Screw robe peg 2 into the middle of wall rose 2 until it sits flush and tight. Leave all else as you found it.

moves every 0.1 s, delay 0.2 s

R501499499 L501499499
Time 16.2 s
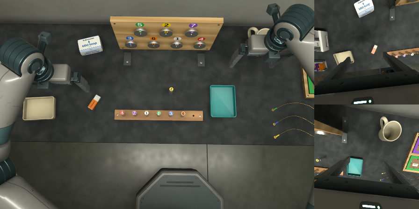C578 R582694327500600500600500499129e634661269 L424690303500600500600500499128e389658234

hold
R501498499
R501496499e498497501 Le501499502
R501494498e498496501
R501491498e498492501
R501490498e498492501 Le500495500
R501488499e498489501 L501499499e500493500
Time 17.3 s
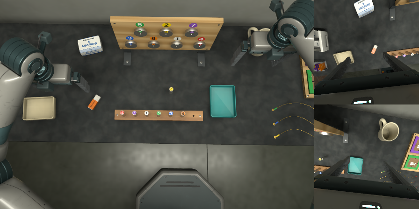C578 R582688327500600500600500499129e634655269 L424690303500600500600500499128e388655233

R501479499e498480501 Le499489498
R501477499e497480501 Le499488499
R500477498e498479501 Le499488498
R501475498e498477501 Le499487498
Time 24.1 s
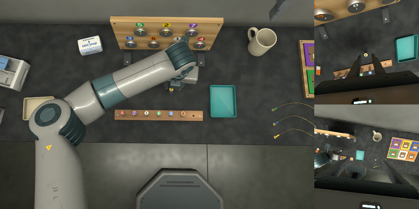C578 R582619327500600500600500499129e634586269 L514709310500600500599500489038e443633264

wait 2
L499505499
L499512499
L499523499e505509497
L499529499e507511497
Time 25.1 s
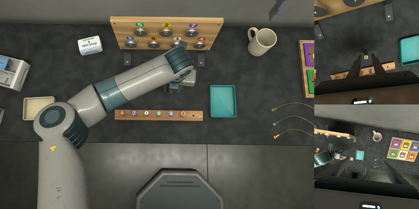C578 R582619327500600500600500499129e634586269 L514719310500600499599500489038e445637263

L499508499
hold
L500501499
L500500499
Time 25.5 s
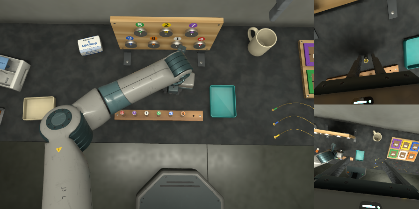C578 R582619327500600500600500499129e634586269 L514725310500600500599500490038e446640262

L500500499501500500462
hold
hold
hold
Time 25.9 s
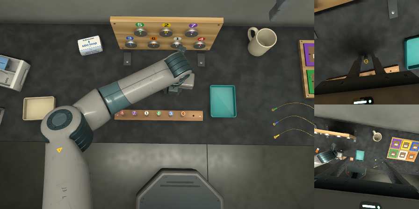C578 R582619327500600500600500499129e634586269 L514725310500600500599500489015e446640262

L499493499
L499483499
L501471501501499499500
L505462503503497497500
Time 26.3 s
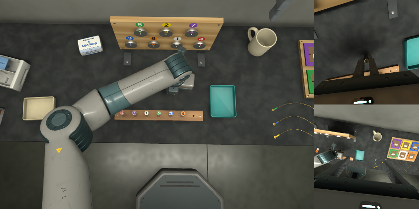C578 R582619327500600500600500499129e634586269 L514724310500600501599500489015e445639262

L510465507507494494500
L515478512512491491500
L517492516515489488500
L518498518516488487500e488512489
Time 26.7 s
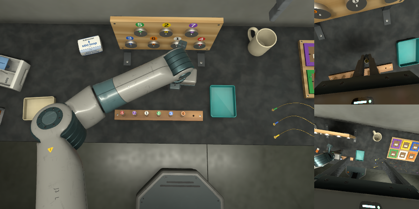C578 R582619327500600500600500499129e634586269 L517713313506599510600494497015e441636262

L517498519517488486500
L515496519517487486500
L513493519518487487500
L512491519518487487500
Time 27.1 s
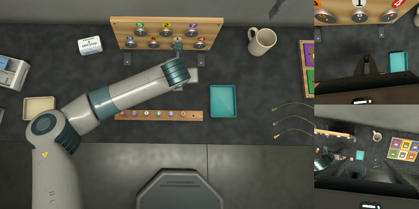C578 R582619327500600500600500499129e634586269 L522713319517595528598480507015e437641258

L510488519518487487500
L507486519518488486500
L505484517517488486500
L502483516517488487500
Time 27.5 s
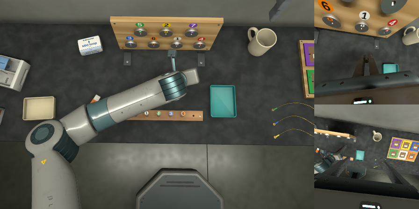C578 R582619327500600500600500499129e634586269 L526709326525584549592464516015e434648252

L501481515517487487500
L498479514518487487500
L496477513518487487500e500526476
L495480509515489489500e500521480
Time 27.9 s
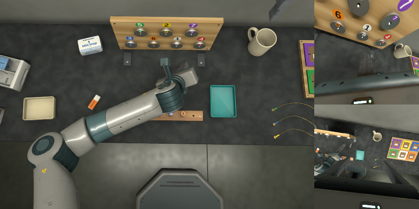C578 R582619327500600500600500499129e634586269 L526703332528568568582447520000e433656245

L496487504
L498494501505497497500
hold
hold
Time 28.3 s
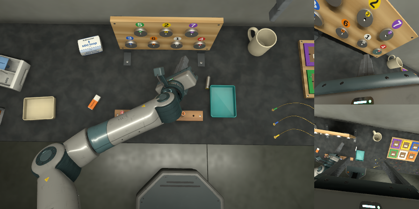C578 R582619326500600500600500499129e634586269 L525699334527556578575437520000e432661240

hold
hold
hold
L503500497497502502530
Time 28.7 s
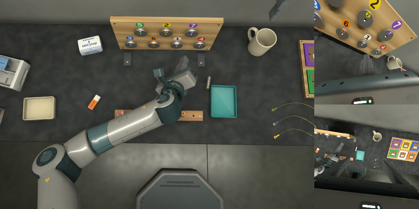C578 R582619327500600500600500499129e634586269 L525699334527555579575436519000e432662240

L507503496494505504500
L513505494490508508500
L518508493488511511500
L521508492486513512500
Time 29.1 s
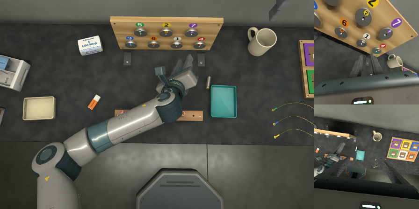C578 R582619327500600500600500499129e634586269 L527700334528561574578440519030e433659243

L522509491484513513500
L520509490484513513500
L520508489484513513500
L519508489484513513500
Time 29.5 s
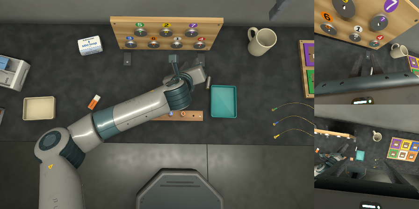C578 R582619327500600500600500499129e634586269 L535704331527578557589458515030e439650253

L520507490484514513500e535473528
L519508490484514513500e539474526
L519507490484513513500
L519507490484513513500
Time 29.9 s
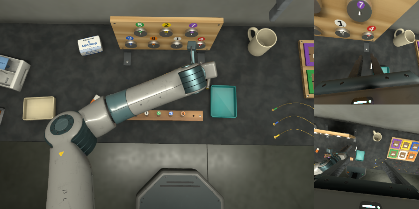C578 R582619327500600500600500499129e634586269 L541707328522590537596474507030e450642262

L518506489484513513500
L518506489484513513500
L517506490485513512500
L516505491486512512500
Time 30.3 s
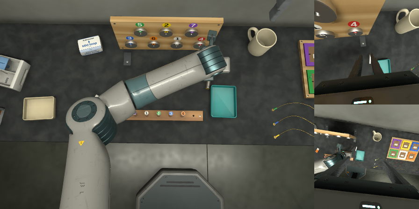C578 R583619327500600500600500499129e634586269 L547709325513597519599487497030e465636268

L513504492488511510500
L510502493491508508500
L506501495494505505500
L503500496497503503500
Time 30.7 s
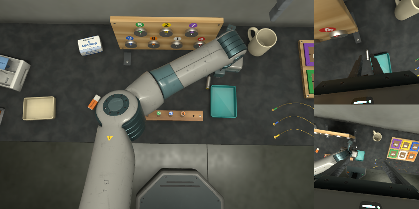C578 R583619327500600500600500499129e634586269 L552711323503600503599498485030e482632270

hold
hold
hold
hold
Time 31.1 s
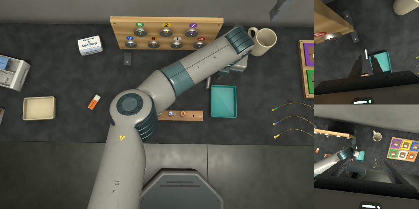C578 R583619327500600500600500499129e634586269 L553712322500600500598500482030e486631270

L499506499
L499514499
L498525498500501500500
L498532498
L498534499
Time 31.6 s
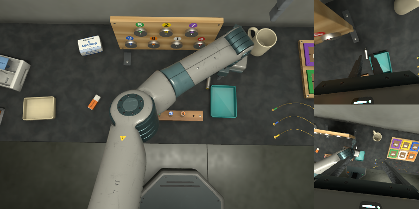C578 R583619327500600500600500499129e635586269 L553714322500600500598500482030e488633269

L499532499
L499525499
L499517498
L498509498
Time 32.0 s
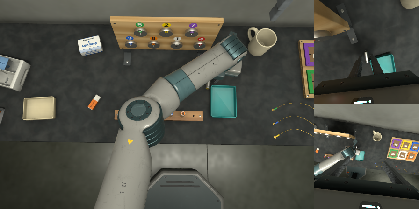C578 R583619327500600500600500499129e634586269 L553726322500600500598500482030e492637266

L499504499
hold
hold
hold
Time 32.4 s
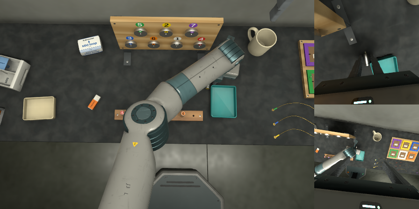C578 R583619327500600500600500499129e634586269 L553730322500600500598500481030e494639265

L499498498500500500470
hold
hold
hold
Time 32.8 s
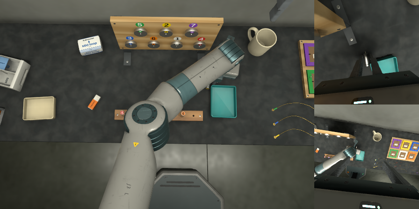C578 R583619327500600500600500499129e634586269 L553730322500600500598500481015e494639265

L499497498
L499488498
L498477499e492489506
L495461499500500498500e481483512
L491449499499499496500e471479515
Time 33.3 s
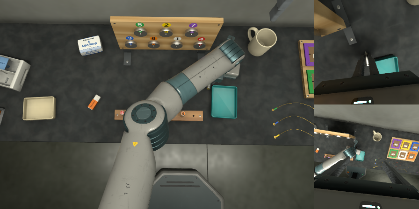C578 R583619327500600500600500499129e634586269 L553727322500600500598500482015e492638266

L484442499498498492500
L477440500498496488500
L467444500498495486500
L458449501498495484500
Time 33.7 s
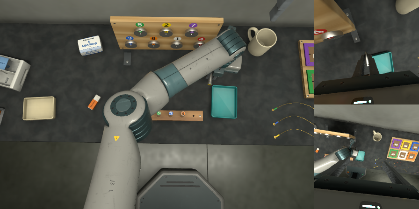C578 R583619327500600500600500499129e634586269 L548707323509600500598491484015e477631270

L451455501497495484500
L447460502497495484500e430495489
L446462502497495484500
L445464502498495484500
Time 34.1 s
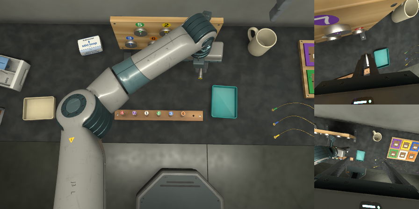C578 R582619327500600500600500499129e635586269 L534694323525597499596475490015e453630268

L445464503498494484500
L446465504498495485500
L456470511498496489500
L468478517499498493500
